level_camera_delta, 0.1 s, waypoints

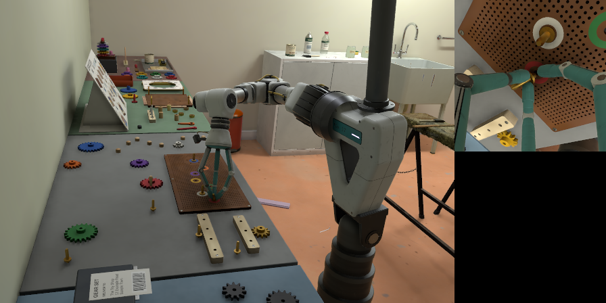R -4 598 1127, -3 91 -41, 86 23 46, 11, tips 0 -7 199, 15 8 200, -11 3 200. Base. Camera 625, 2 37 93, 100 -6 0

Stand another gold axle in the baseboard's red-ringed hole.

R500500503521500498489t500503499i500500500m506497498 B500500500
